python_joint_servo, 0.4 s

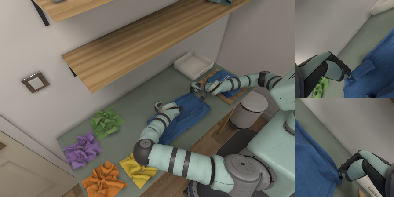R joints 50 47 -56 109 33 -83 98, 566 -151 829, 28 0 -96, 96 0 28, 0, tips 12 32 103, 18 39 104, 3 37 104. L joints 85 57 -89 108 52 -68 107, 569 140 866, 14 -2 -99, -98 10 -15, 0, tips 12 -31 105, 18 -41 105, 4 -42 106. Torso joints 217. Base. Camera 127 509 1720, 52 -35 -78, -63 -78 -7
right.servo_j([0.879, 0.822, -0.971, 1.895, 0.572, -1.442, 1.703])
right.gripper.move(0.000)
right.move_thumb(0.012, 0.032, 0.103)
right.move_index(0.018, 0.039, 0.104)
right.move_middle(0.003, 0.037, 0.104)
left.servo_j([1.475, 0.999, -1.561, 1.891, 0.900, -1.179, 1.862])
left.gripper.move(0.000)
left.move_thumb(0.012, -0.031, 0.105)
left.move_index(0.018, -0.041, 0.105)
left.move_middle(0.004, -0.042, 0.106)
torso.move(0.217)
base.move(0.000, 0.000, 0.000)

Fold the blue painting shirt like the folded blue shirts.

right.servo_j([0.779, 0.824, -0.983, 1.988, 0.343, -1.463, 1.794])
right.move_thumb(0.017, 0.064, 0.085)
right.move_index(0.014, 0.016, 0.090)
right.move_middle(0.005, 0.026, 0.097)
left.servo_j([1.408, 1.056, -1.553, 2.069, 0.797, -1.282, 1.975])
left.move_thumb(0.018, -0.068, 0.084)
left.move_index(0.014, -0.017, 0.091)
left.move_middle(0.004, -0.027, 0.097)
